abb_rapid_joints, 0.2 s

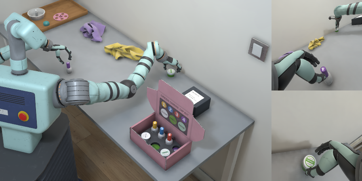R joints 59 39 8 55 25 -99 108, 674 -539 808, 27 2 -96, 8 -100 0, 55, tips 13 6 105, 18 73 106, 4 73 105. L joints 60 43 -38 102 85 -69 48, 560 37 840, -14 -39 -91, -83 55 -10, 33, tips 13 -17 104, 18 -62 105, 4 -63 105. Torso joints 151. Base. Camera -915 -773 2070, 72 20 -67, 26 -96 0
T_ROB_R: MoveAbsJ [59.0,39.0,8.0,55.1,25.0,-99.5,108.1], vmax, fine, tool0;
T_ROB_R: g_MoveTo 55.0;
T_ROB_R: Set_thumb [12.9,5.7,104.7];
T_ROB_R: Set_index [17.8,73.2,105.7];
T_ROB_R: Set_middle [3.9,73.4,105.1];
T_ROB_L: MoveAbsJ [60.0,43.0,-37.9,101.9,84.5,-68.7,47.7], vmax, fine, tool0;
T_ROB_L: g_MoveTo 33.1;
T_ROB_L: Set_thumb [12.8,-16.6,104.4];
T_ROB_L: Set_index [17.9,-62.1,105.2];
T_ROB_L: Set_middle [3.5,-62.6,104.9];
Set_torso [150.5];
Set_base [0.0,0.0,0.0];

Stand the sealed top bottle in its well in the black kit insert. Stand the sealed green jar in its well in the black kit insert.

T_ROB_R: MoveAbsJ [59.4,38.7,6.6,52.0,23.6,-95.7,108.0], vmax, fine, tool0;
T_ROB_R: g_MoveTo 55.1;
T_ROB_R: Set_thumb [13.0,5.0,104.7];
T_ROB_R: Set_index [17.8,73.4,105.7];
T_ROB_R: Set_middle [3.9,73.5,105.0];
T_ROB_L: MoveAbsJ [58.9,41.7,-38.7,101.5,82.2,-67.4,47.3], vmax, fine, tool0;
T_ROB_L: g_MoveTo 33.4;
T_ROB_L: Set_thumb [12.4,-16.3,104.5];
T_ROB_L: Set_index [17.9,-62.3,105.3];
T_ROB_L: Set_middle [3.6,-62.4,105.4];
Set_base [0.1,0.1,0.0];
